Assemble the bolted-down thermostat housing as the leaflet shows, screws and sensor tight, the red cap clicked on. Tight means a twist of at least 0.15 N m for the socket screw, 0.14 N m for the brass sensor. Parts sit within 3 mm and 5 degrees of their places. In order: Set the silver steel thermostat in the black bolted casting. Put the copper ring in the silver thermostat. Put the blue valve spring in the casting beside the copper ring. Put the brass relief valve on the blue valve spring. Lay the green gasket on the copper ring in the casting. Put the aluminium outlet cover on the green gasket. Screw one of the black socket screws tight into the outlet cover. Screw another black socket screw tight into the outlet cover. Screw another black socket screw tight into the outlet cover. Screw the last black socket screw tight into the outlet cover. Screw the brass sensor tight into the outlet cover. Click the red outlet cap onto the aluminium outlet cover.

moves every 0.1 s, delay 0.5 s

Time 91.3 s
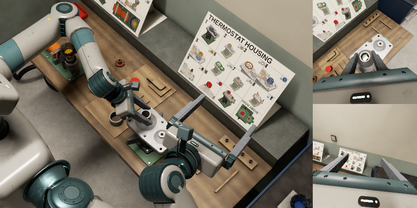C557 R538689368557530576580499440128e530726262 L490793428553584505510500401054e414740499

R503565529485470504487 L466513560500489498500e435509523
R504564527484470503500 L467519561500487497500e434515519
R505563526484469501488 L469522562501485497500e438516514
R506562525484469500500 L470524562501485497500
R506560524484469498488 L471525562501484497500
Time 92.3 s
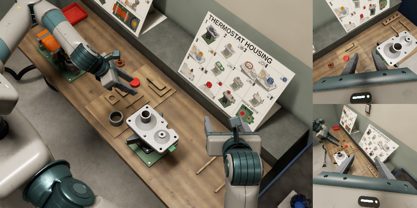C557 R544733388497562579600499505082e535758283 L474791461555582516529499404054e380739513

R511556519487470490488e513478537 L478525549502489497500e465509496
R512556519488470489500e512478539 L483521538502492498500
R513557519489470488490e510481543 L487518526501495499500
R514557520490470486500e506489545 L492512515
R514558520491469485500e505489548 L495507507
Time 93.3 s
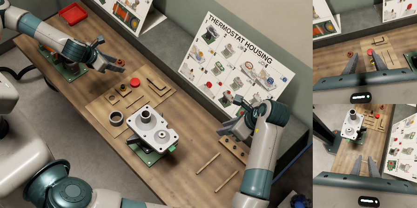C557 R553782406465590525558500581024e545749317 L457811501552578536557499418054e346747513

R518564527499470483500
R518562526500473484500
R516557524501476486500
R512546519502481489500
R508534513502486492500
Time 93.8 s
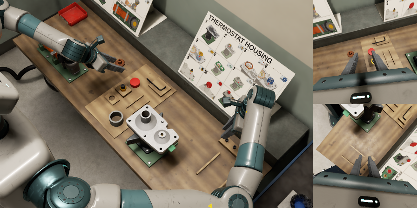C557 R559803415477597506524500597024e545750331 L457812501552578536558499418054e345747512

R504521508502491494500
R502511503
hold
hold
hold
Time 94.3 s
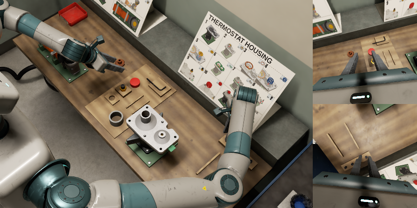C557 R567828425496600499485501599024e540757345 L457812501552578536558499418054e345747512

hold
hold
hold
hold
R498498499 L501499498
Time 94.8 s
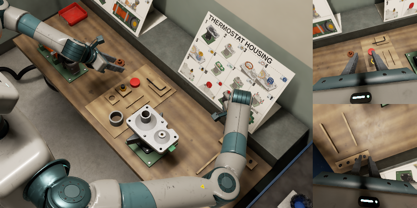C557 R568833427500600500479500598024e540759346 L457812501552578536558499418054e345747512

hold
hold
R499498498
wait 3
R502508499
R503515499
R503520499
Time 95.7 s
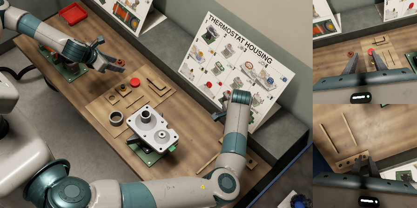C557 R568832427500600500479500598024e540759345 L457812501552578536558499418054e346747512

R502518499
R501515499500500500500
R500512499
hold
R499503499
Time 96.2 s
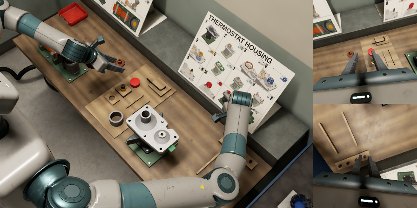C557 R568835426500600500479500598024e540759346 L457812501552578536558499418054e346748512

hold
R499499499500500500476
hold
hold
R500499499
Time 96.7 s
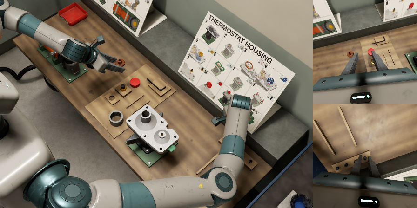C557 R569841426500600500479500598024e538762347 L457812501552578536558499418054e346748512

hold
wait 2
R498486499
R495473500500497500500
R480461504500490500500
R463457507500481500500
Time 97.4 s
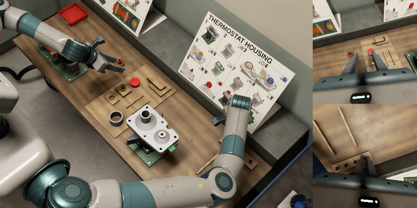C557 R569841426500600500479500598012e538762347 L457812501552578536558499418054e346748512

R448457510500473501500
R440458511500468501500
R436461511500464501500
R435461512500462501500
R434462511499461501500e498490519
R434462512499460501500
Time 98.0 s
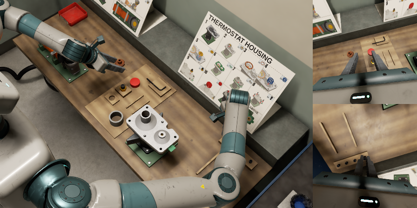C557 R564831428501600500471500596012e540758345 L457812501552578536558499418054e346748512

R434463511499459501500
R433463511500459501500
R433463511500460501500e495477531
R433464511500461501500e494471534
R433465511500462500500e492468537
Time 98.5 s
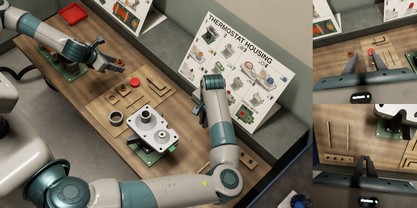C557 R541816433501600500431500572012e541753347 L457812501552578536558499418054e346748512

R433468511500464500500e490463539
R436475509500468501500e488469537
R443483507499473501500
R457495505499480501500
R472504503500487501500
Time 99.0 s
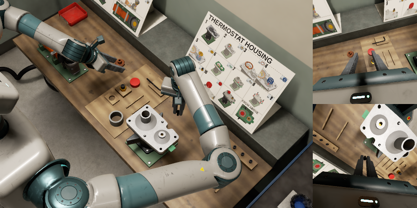C557 R515802438501600500403500525012e540746357 L457812501552578536558499418054e346747512

R486507500
R494505499501497500500
hold
R499500498500499500500
R500499499
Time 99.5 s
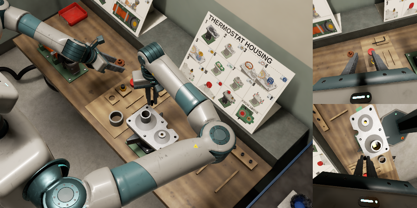C557 R491793443501600500401501483012e536735371 L457812501552578536558499418054e346748513

hold
hold
hold
R500499498
hold
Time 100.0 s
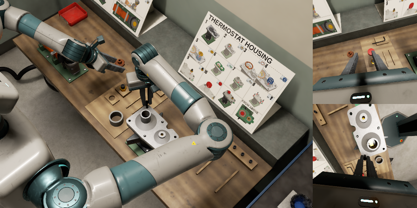C557 R487795443500600500403500476012e535736373 L457812501552578536558499418054e346747512

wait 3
R500499498
hold
hold
R500501498500496500500
R501503497500492500500
R501506497501490500500
R501509497501490500500
R500511498
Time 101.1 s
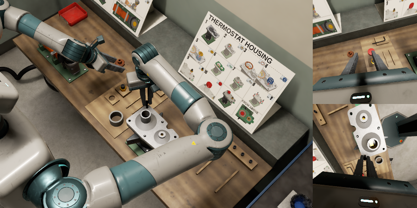C557 R487795443500600500403500476012e535736373 L457812501552578536558499418054e346748512

R500512498
R500512499
R500512499
hold
R500504498
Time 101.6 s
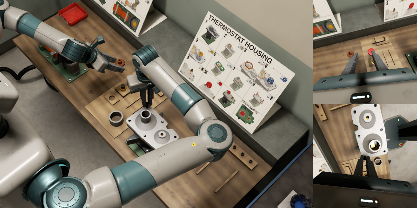C557 R488797443500600500406500466012e535737372 L457812501552578536558499418054e346748512

hold
hold
R500500498500523500500
R500500498500546500500
R500500498500565500500
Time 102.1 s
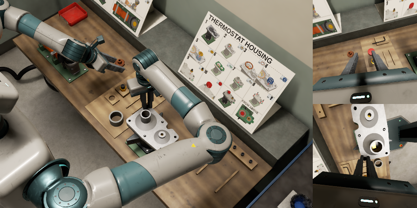C557 R488801443500600500406500465012e535740372 L457812501552578536558499418054e346747512

R500500498500572500500
R501500498500575500500
R501500498499575500500
R501500498499577500500
R501500498499578500500
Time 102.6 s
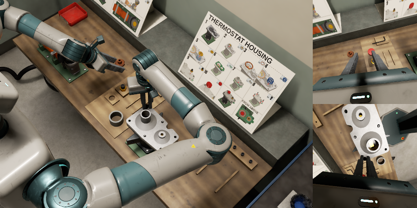C557 R488801443500600501400500491012e535741372 L457812501552578536558499418054e346748512

R501500498500579500500
R501500498500579499500e495517501
R501500498500579499500
R501500497500580500500
R501500497500580500500
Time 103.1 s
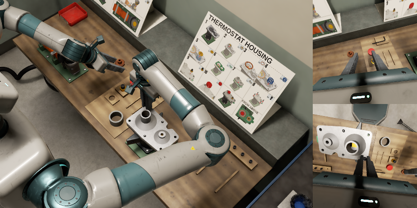C557 R487802443500600500441500581012e534744372 L457812501552578536558499418054e346748513

R501500497500580500500
R501500497499580500500
R501500497499580500500
R501500497499580500500
R501500497499579500500
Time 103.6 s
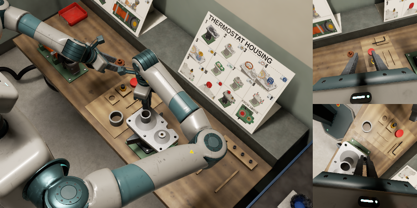C557 R487802443500600501544499590012e532750372 L457812501552578536558499418054e346747512

R501500497499579500500e490522502
R501500497499580500500
R500500497499580499500
R500500497499580499500
R500500497500579499500
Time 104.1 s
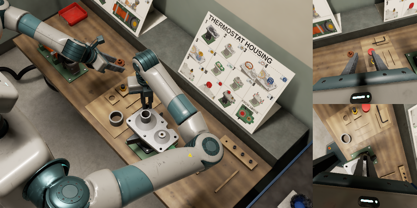C557 R488802443500600501600500502012e531756372 L457812501552578536558499418054e346747513

R500500497500577500500e491514503
R500500497500562500500
R500500497499539500510
R500500497499503500506e510480499
R500499498500468500500e526446496
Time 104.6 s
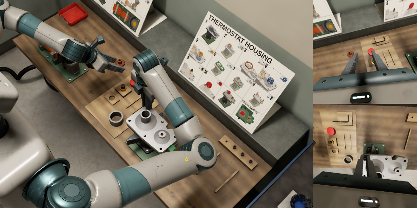C557 R488802443500600501539500408012e526765373 L457812501552578536558499418054e346747513

R500498499500442500500e534417496
R501498499500430501500e528422497
R501498498500425501500
R501498498500424501500
R500498498500424501500
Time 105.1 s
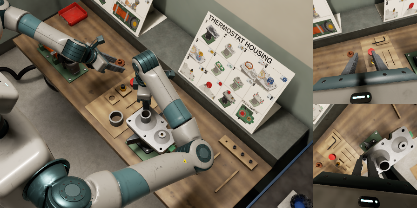C557 R487802443501600500492500400018e525767373 L457812501552578536558499418054e346748513

R500499498500424501500
R500499498500424501500
R500499499500424501500
R500499499501424501500
R500499499500424500500
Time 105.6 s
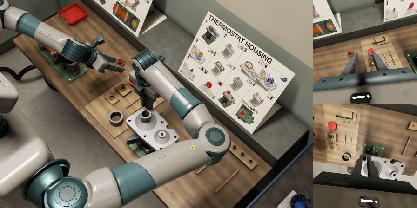C557 R488802443501600500576499436018e534743372 L457812501552578536558499418054e346748512

R500499498500424500500e501489501
R500499498500424500500
R500499498500425500500
R500499498500425501500
R500499499500424501500
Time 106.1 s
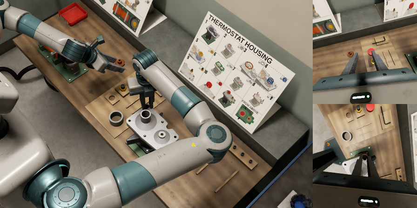C557 R488802443500600500590500543018e535738372 L457812501552578536558499418054e346748513

R500499499500424500500
R500499499500424500500
R499499498500424500500
R499499498500424500500
R500499498500424500500
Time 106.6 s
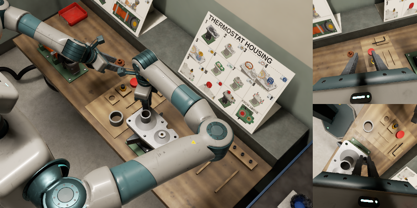C557 R488802443501600500520500598018e535735372 L457812501552578536558499418054e346747512

R500499498500424500500
R500499498500425500500
R500499499500425500500
R500499499500437500500
R500499499500458500500
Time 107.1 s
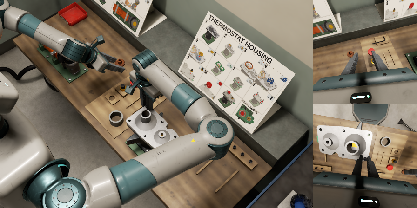C557 R488802443501600500419501558018e536733373 L457812501552578536558499418054e346748512

R500499499500492500482
R500499499500527500500e500501500
R500499499500554500500
R500499499500568500500
R500499499500574500500
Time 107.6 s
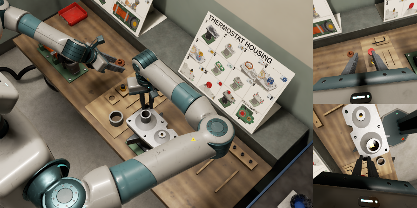C557 R488802443501600500403501475018e536731373 L457812501552578536558499418054e346748512

R501499499501575500500
R501499499501576500500
R501499498500576500500
R501499498500576500500e500505499
R501499498500576500500
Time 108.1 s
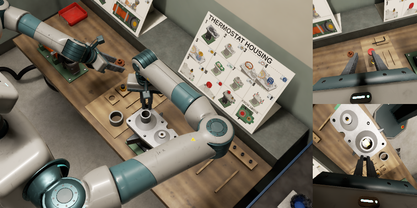C557 R487802443500600500405500531012e535732373 L457812501552578536558499418054e346747512

R502499498500576499500
R502499498500576499500
R502499498500576499500
R502499497500576500500
R502499497500576500500
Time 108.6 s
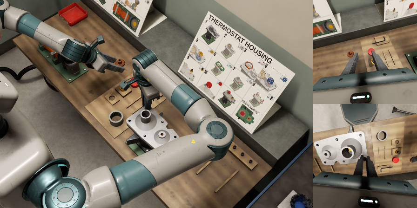C557 R487802443500600500468500595012e535734372 L457812501552578536558499418054e346747512

R501499497500576500500
R501499497499576500500
R501499496499576500500e498505502
R501499496499576500500
R501499496499576500500 L500498498
